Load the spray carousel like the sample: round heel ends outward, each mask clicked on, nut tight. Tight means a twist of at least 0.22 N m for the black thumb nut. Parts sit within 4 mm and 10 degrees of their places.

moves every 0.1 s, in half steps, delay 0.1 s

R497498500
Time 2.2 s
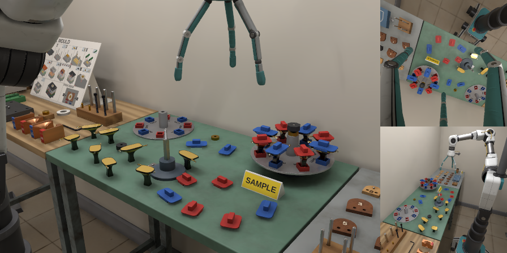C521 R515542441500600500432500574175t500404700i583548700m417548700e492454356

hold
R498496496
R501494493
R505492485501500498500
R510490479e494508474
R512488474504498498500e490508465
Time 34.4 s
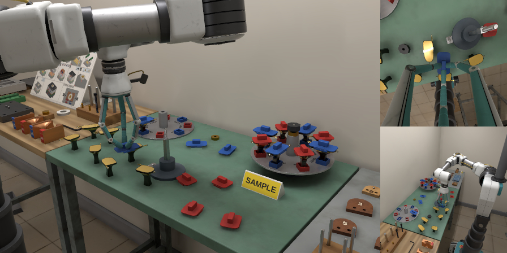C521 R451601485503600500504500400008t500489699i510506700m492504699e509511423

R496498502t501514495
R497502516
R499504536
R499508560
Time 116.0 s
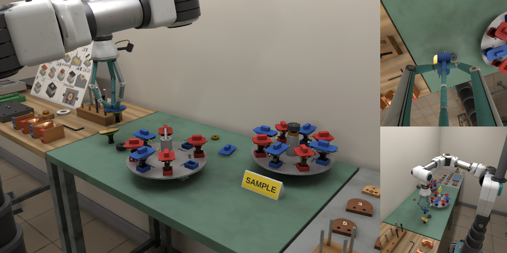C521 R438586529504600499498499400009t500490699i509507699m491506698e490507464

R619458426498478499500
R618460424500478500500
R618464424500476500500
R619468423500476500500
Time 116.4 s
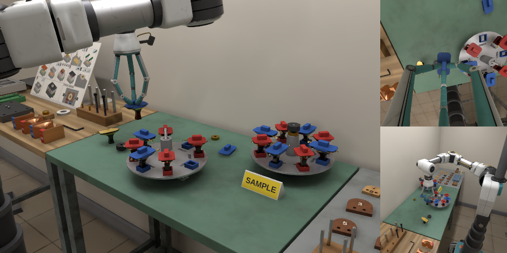C521 R457580518504600500510499401009t500490699i509507699m491506698e501505446

R620474424498476499500e539494378
R620484424498478499500i489489495m511495496
R618500427498478499500
R611520429498480499500
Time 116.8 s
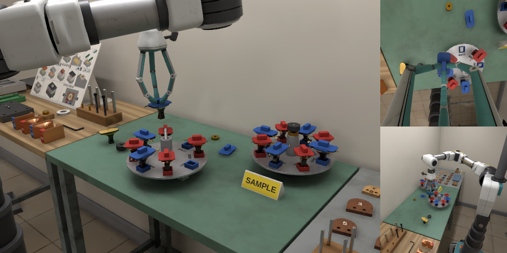C521 R476576506504600500523499403009t500490699i510507700m492506698e508504427

R593544440498482499500
R570562455498486499500
R543570471i487490494m509495496
R521568484
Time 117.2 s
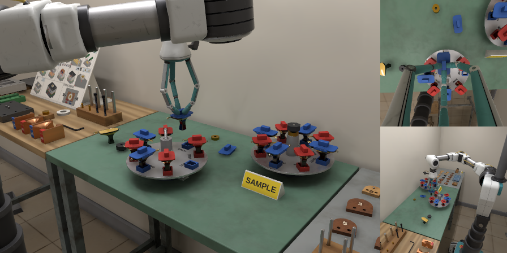C521 R491583497504600500532499405009t500490699i510507700m492506698e511508412

R508548494
hold
hold
hold
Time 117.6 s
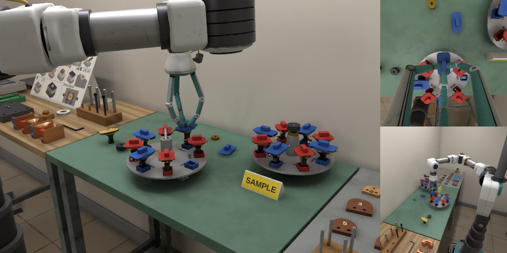C521 R493590495504600500533498406009t500490699i510507700m492506698e511512410

hold
R497500500
R496502499501502498500
R496506499504504495500
R496510499
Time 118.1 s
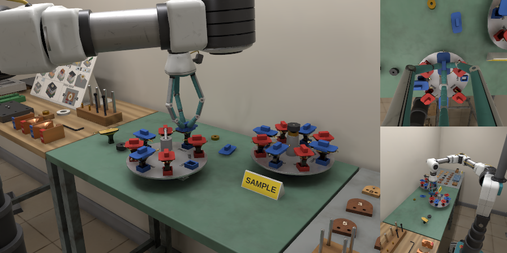C521 R493591495505600500532498405009t500490699i510507700m492506698e511512410

R496512499
R497512500
R497514500
R497514500
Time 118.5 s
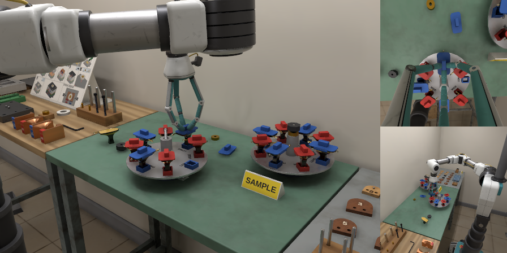C521 R493593495506600501531499405009t500490699i510507700m492506698e511513409

R497512500
R497508500
hold
Ri486491494m509494497
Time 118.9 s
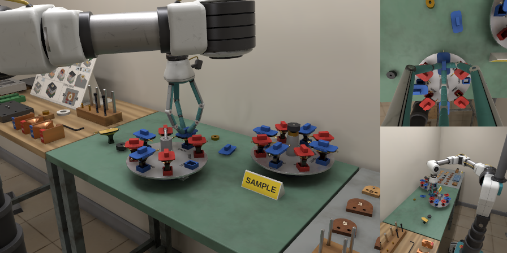C521 R493595495506600501531499405009t500490699i510507700m492506698e511514409

Rt500511496i485490493m510493496
Rt500512496i483489492m512492495
Rt500514495i482487491m514491494
Rt500510497i486490494m511493496
R497498500t500503499i495497499m504498499
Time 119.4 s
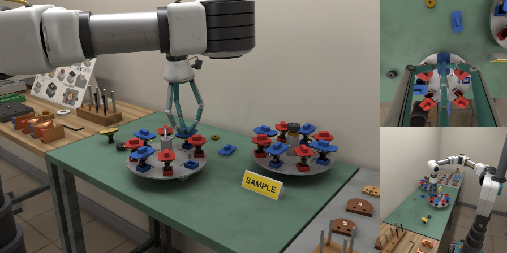C521 R493595495506600501531499405009t500490699i510507699m492506698e511514409

R497496500t500499500i501500500m499500500
R497494500t500499500i501501500m499501500
R497490500t500498500i501501500m498501500
R497482500t500498500i502501500m498501500e500486494
R499472502t500494500i505502500m495503500
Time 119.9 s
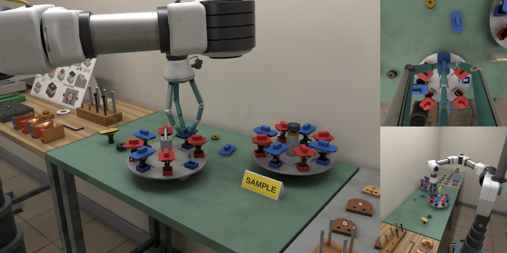C521 R493595495506600501531499405014t500487699i512509700m490507699e511514409

R503462503t500492500i507503499m492504500
R512460508499498502500i506502500m493503501
R535468517500494503500t500496501
R559484529499488504500t500498500
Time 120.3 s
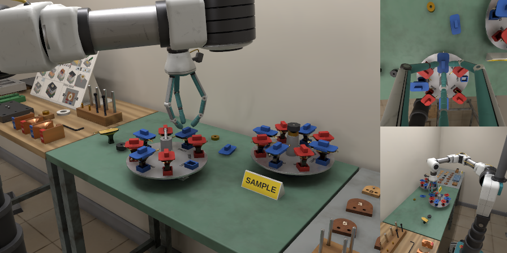C521 R494590496506600501531499405030t500479699i519511699m482511699e511511409

R584508543499484504500t500499500m499500500
R602530550498480506500
R611550555498478506500
R610564552499480504500
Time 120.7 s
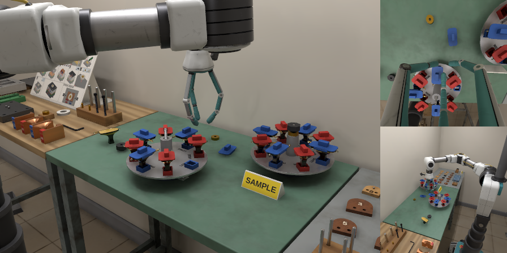C521 R507591502503600501539499408032t500478699i519511700m481511699e511512413

R596580545500482503500
R577590537500486503500
R551588523500490500500
R528576513
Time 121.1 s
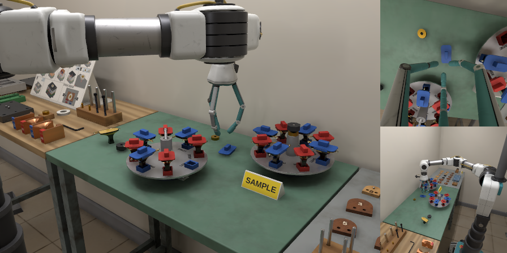C521 R522603509499600500548500412032t500478699i519511700m481511699e510519421

R510550506
hold
R500508500
hold
